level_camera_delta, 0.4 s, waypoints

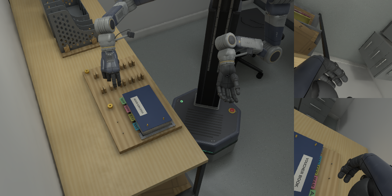R -164 875 874, 0 100 0, 15 0 -99, 35, tips 15 22 124, 23 72 125, 6 71 125, -10 40 67, -21 39 60. L 330 865 756, 8 -1 -100, 7 -100 2, 30, tips 15 -24 124, 21 -69 126, 4 -69 125, -13 -70 122, -28 -72 109. Base. Camera 1843, -3 75 66, 100 3 0

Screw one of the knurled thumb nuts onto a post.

R500498503500500500501t500500500i501500500m500499500r500500500l500500499 L500499504500500500501t500500500i500500500m500500500r500500500l500500500 B537510551
